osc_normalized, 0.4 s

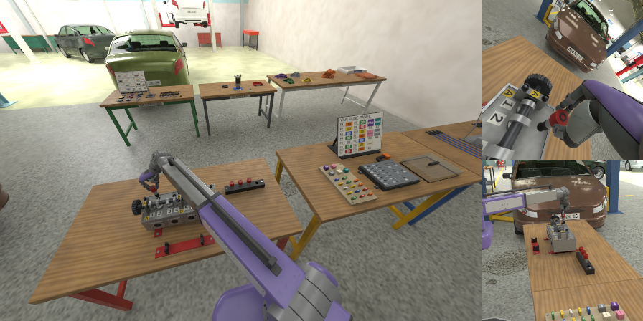R 687 482 217, 0 0 -100, 18 98 0, 22, tips 12 27 122, 23 63 123, 4 65 123, -8 29 64, -17 31 56. Base. Camera 38 153 904, 72 -18 -67, -25 -97 0

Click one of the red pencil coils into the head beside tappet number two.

[-0.002, 0.005, -0.008, 0.000, 0.000, 0.000, 0.84, 0.000, 0.000, 0.000, 0.000, 0.000, 0.000, 0.000, 0.000, 0.000, 0.000, 0.000, 0.000, 0.000, 0.000, 0.000, 0.000, 0.000, 0.000]
